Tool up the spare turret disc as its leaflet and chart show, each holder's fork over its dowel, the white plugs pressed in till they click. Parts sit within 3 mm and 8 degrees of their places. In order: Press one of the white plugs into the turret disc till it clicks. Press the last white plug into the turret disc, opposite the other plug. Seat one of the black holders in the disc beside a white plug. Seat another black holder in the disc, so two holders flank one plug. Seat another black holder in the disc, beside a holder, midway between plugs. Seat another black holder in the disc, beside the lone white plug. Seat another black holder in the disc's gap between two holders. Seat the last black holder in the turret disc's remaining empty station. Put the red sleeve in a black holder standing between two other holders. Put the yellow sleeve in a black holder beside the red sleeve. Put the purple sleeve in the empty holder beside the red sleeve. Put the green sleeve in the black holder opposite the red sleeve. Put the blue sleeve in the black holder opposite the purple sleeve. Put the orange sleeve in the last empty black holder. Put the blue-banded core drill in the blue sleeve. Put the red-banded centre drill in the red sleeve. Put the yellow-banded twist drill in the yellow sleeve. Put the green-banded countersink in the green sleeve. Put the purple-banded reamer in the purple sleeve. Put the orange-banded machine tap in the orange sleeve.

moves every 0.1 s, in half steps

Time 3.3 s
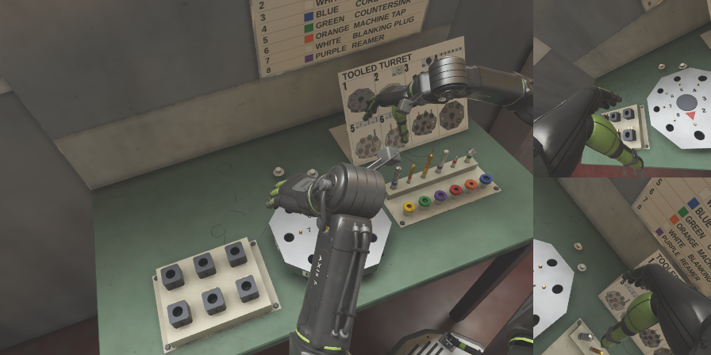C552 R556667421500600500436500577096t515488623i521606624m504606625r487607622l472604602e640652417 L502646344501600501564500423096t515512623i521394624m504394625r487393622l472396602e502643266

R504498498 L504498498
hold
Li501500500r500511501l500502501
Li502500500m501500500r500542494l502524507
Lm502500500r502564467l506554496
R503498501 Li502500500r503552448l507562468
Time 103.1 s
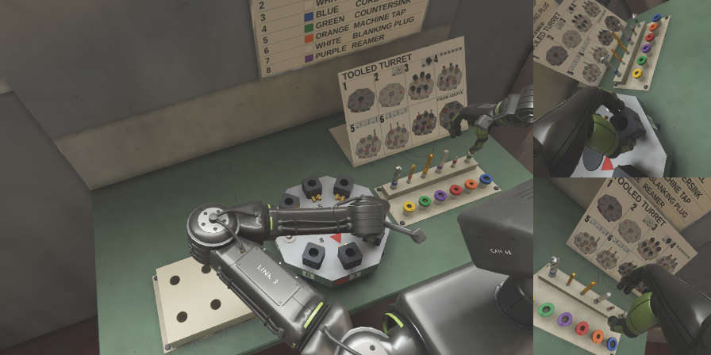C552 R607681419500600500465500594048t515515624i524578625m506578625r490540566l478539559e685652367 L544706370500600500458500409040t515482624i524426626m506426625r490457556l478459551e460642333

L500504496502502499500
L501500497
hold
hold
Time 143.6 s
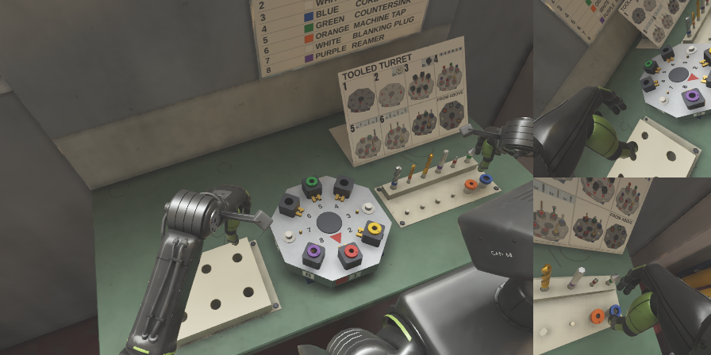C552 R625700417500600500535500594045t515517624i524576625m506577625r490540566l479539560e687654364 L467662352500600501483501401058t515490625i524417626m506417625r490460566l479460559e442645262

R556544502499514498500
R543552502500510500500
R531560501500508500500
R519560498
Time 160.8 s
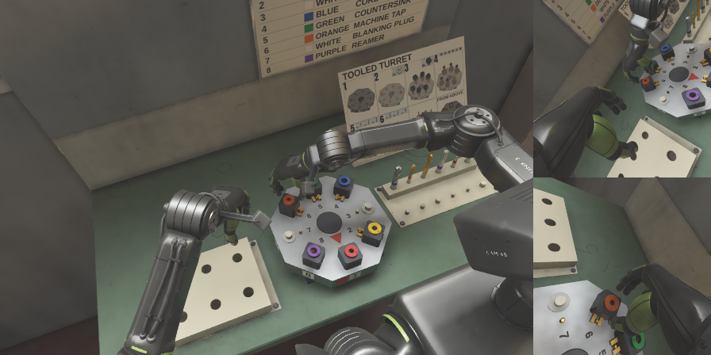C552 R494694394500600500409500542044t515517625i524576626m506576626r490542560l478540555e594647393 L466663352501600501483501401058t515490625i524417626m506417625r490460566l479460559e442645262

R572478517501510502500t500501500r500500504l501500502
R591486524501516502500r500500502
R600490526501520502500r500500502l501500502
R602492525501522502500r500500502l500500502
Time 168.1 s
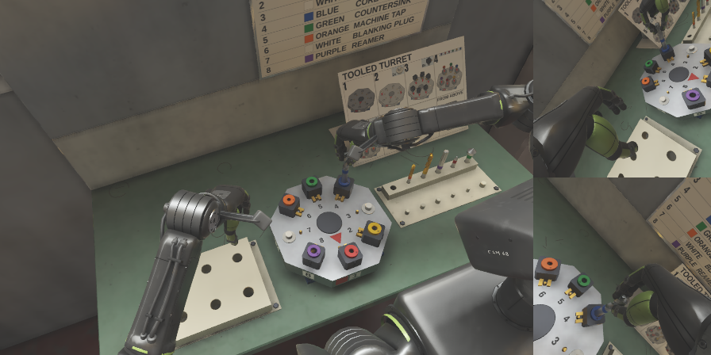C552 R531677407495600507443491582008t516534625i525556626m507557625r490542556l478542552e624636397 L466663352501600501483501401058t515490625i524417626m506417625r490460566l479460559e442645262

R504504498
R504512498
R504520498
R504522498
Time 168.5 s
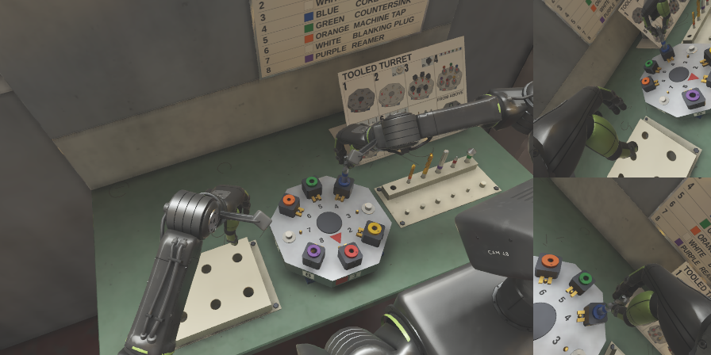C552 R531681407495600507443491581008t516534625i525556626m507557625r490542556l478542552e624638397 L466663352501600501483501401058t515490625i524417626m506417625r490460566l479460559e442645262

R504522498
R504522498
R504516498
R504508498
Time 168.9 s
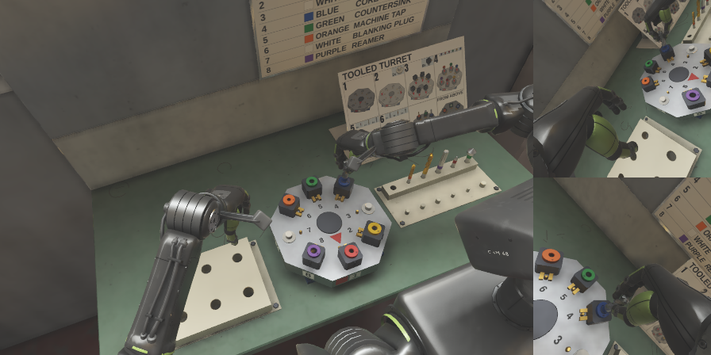C552 R531686407495600507443491582008t516534625i525556626m507557625r490542556l478542552e624640398 L466663352501600501483501401058t515490625i524417626m506417625r490460566l479460559e442645262

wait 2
Rt500507498i499497499m500497499
Rt500502500i500499500m500499500
Rt500499500i500501500m500501500
Rt500497500i500503500m500503500
Rt500495500i500505500m500505500
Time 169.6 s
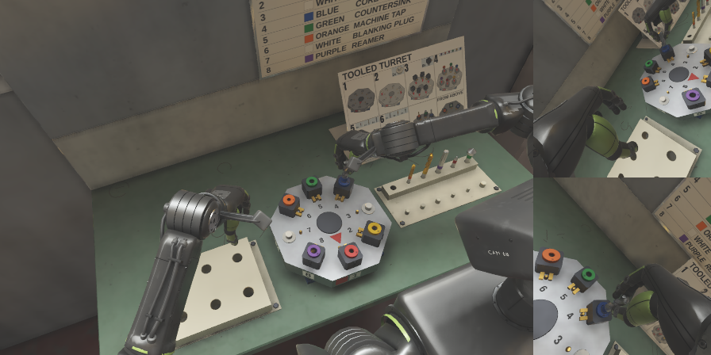C552 R531686407495600507443491582011t516532625i525558626m507559626r490542556l478542552e624641398 L466663352501600501483501401058t515490625i524417626m506417625r490460566l479460559e442645262

R504496498t500490499i500512499m500511499r500499502l500500502
R504486498t500494499i499510499m500508499r500498506l501498505
R502474499i499506500m500505500r500500505l500499503
R502458499t499500500r500499503l501498505
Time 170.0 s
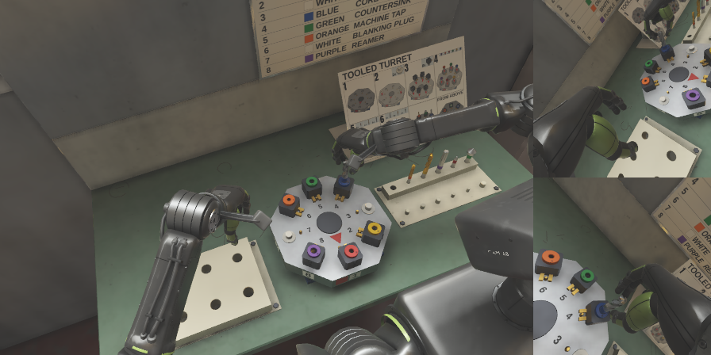C552 R531683407495600507443491582028t516525624i524568625m507568625r490541561l478540555e624639398 L466663352501600500483501401058t515490625i524417626m506417625r490460566l479460559e442645262

R504448498r500500502l500499504
R514454502r500500502l501499503
R529468506r500500502l500500502
R552486513r500500502
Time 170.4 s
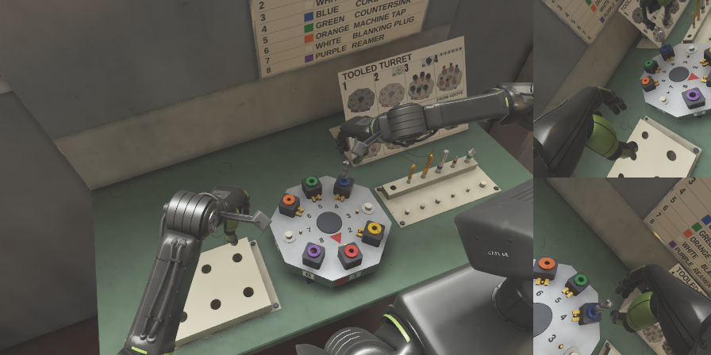C552 R534674408495600507443491582028t515525624i524568626m507568626r490541564l479539559e627635397 L466663352501600501483501401058t515490625i524417626m506417625r490460566l479460559e442645262

R573502519500502500500r500500502
R589514525r500500502
R598518525500504500500r500499501
R600520526500506500500
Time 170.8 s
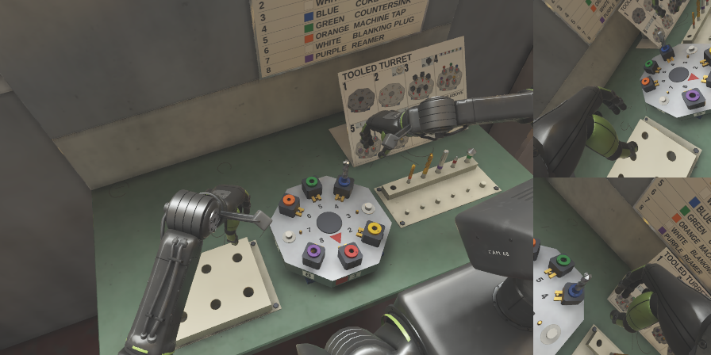C552 R552677413495600508444491583028t515525624i524568626m507568626r490541566l478539560e645638394 L466662352501600501483501401058t515490625i524417626m506417625r490460566l479460559e442645262

R598522525500504500500
R598522525500504500500
R599520527500504500500
R599520527499504498500
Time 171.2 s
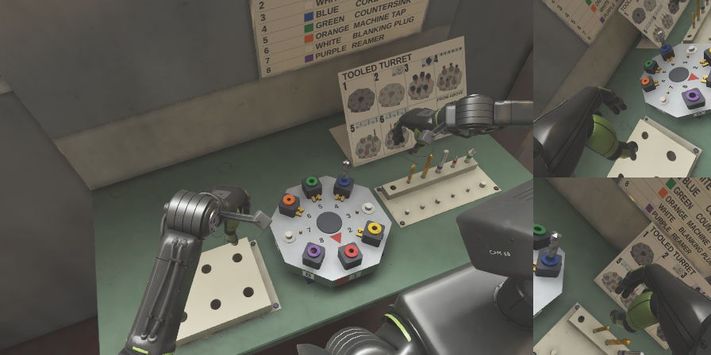C552 R573682419495600508447491584028t515525624i524568626m507568626r490540566l478539560e665644385 L466662352501600501483501401058t515490625i524417626m506417625r490460566l479460559e442645262

R599520527499506498500
R596524526500506500500
R596526526500504500500
R595532524500504500500
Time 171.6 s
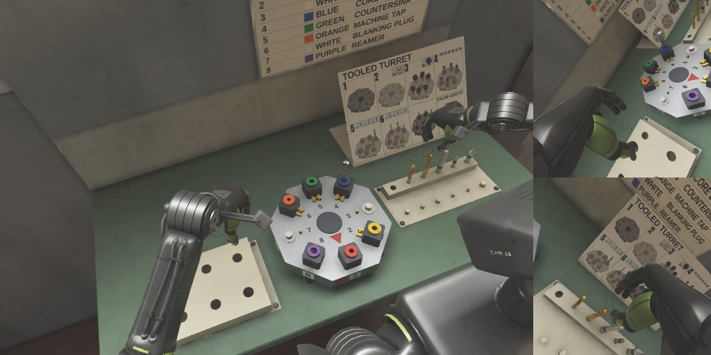C552 R594687426496600508450491586028t515525624i524568626m507568626r490540566l478539560e680648372 L467662352501600501483501401058t515490625i524417626m506417625r490460566l479460559e442645262

R591540524500506500500
R581550522
R568556519500502500500
R548560513500502500500
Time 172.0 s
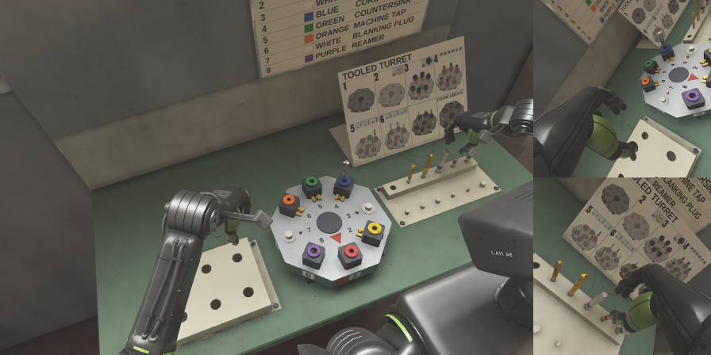C552 R612698431496600508453491588028t515525624i524568626m507568626r490540566l478539560e689651361 L467662352500600501483501401058t515490625i524417626m506417625r490460566l479460559e442645262

R529562506
R513558500
R504548498
R500534496
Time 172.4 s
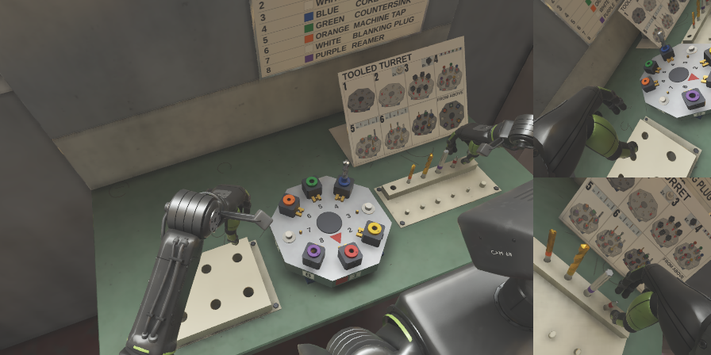C552 R616711432496600508453491588028t515525624i524568626m507568626r490540566l478539560e689653360 L467662352500600500483501401058t515490625i524417626m506417625r490460566l479460559e442645262

R501520497
R499508498
hold
hold
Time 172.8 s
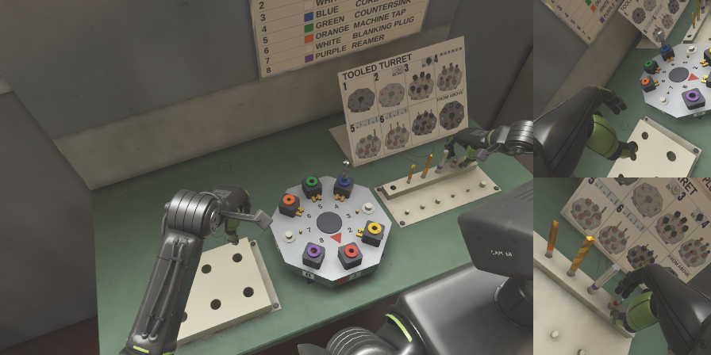C552 R616714432496600508453491588028t515525624i524568626m507568626r490540566l478539560e689653361 L467662352500600500483501401058t515490625i524417626m506417625r490460566l479460559e442645262

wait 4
R499496498
hold
hold
R501498497
Rt500506500i500494500m500494500
hold
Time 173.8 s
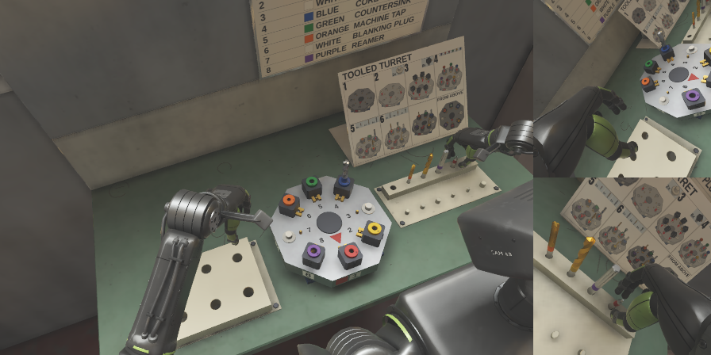C552 R616714432496600508453491588023t515528625i524565626m507566626r490540566l478539560e689653361 L467662352500600500483501401058t515490625i524417626m506417625r490460566l479460559e442645262

Ri500494500m500494500
Rt500505500i500494500m500494500
Rt500504500i500494500m500494500
Rt500505500i500494500m500494500
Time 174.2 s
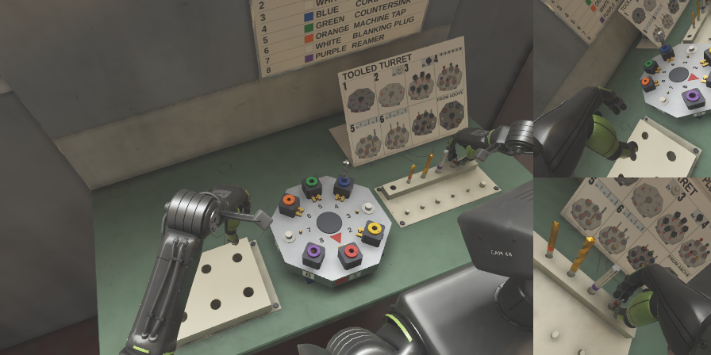C552 R616714432496600508453491588009t515534625i524558626m507558626r490540566l478539560e689653361 L467662352500600500483501401058t515490625i524417626m506417625r490460566l479460559e442645262

Rt500505500i500494500m500494500
Rt500505500i500494500m500494500
Rt500505500i500495500m500495500
Rt500504498i499497498m499498498l501500499
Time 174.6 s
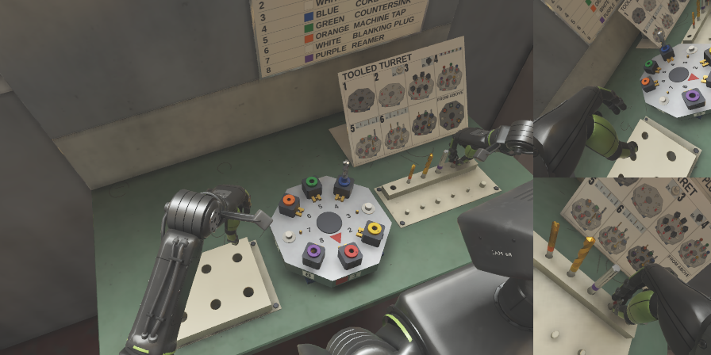C552 R616714432496600508453491588002t515536625i525553627m507554627r490540566l478539560e689653361 L467662352500600500483501401058t515490625i524417626m506417625r490460566l479460559e442645262

R501496497t500505498r500501498l501500498
R501488497r500500497l501500497
R499472498r500500497
R499450498r500500497l500500498
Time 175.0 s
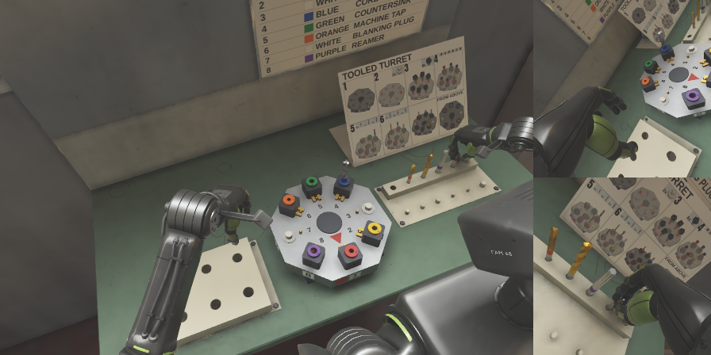C552 R616710432496600508453491588002t515537624i524553625m506554625r490540563l479539557e689653360 L467662352500600500483501401058t515490625i524417626m506417625r490460566l479460559e442645262

R499430498
R496416495500498500500
R492408493500494500500
R486410484500488500500
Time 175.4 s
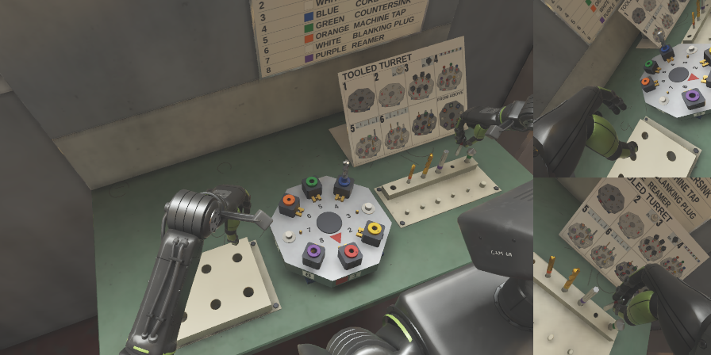C552 R614692431495600508451491586002t515537624i524553625m506554625r490540561l479539556e690651359 L467662352500600501483501401058t515490625i524417626m506417625r490460566l479460559e442645262

R478418477500484500500e494482507 Le502500499
R469428471500482500500e492482511
R459438464500478500500e490486516
R450452455500476500500e488488517
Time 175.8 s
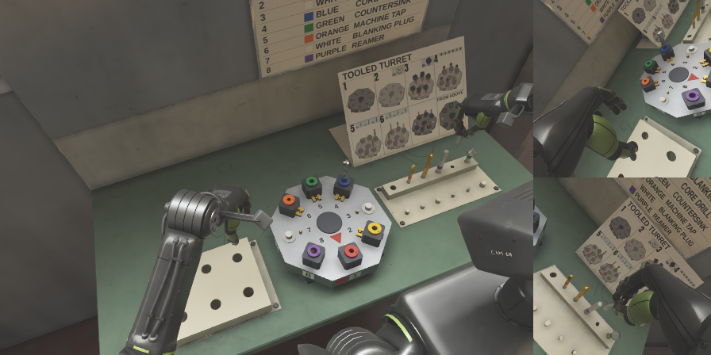C552 R607677424494600507438491578002t515537624i524553625m506554625r490540561l479539556e688647361 L467662352500600500483501401058t515490625i524417626m506417625r490460566l479460559e442645262

R442462447500474500500
R434476438498472501500
R427486433498470501500
R423496430500470500500
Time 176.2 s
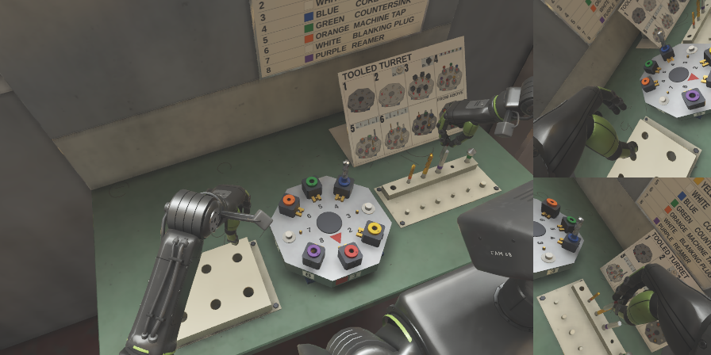C552 R591673410494600506422491562002t515537624i524553625m506554625r490540561l479539556e685645367 L467662352500600500483501401058t515490625i524417626m506417625r490460566l479460559e442645262

R420500427500468500500
R419504425498468501500
R419504425498468501500e455484545
R420504427501468502500e447482547
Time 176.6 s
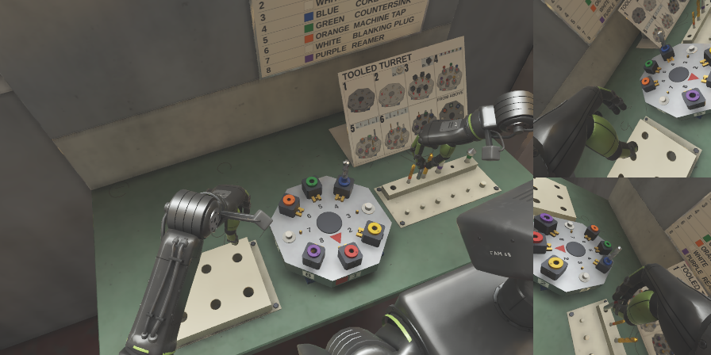C552 R573674394493600504409492542002t515537624i524553625m506554625r490540561l479539556e676642376 L466663352500600500483501401058t515490625i524417626m506417625r490460566l479460559e442645262

R420504427501468502500e437484549
R421504426498468501500e431486550
R421504426498466501500e421486548
R420502427501466502500
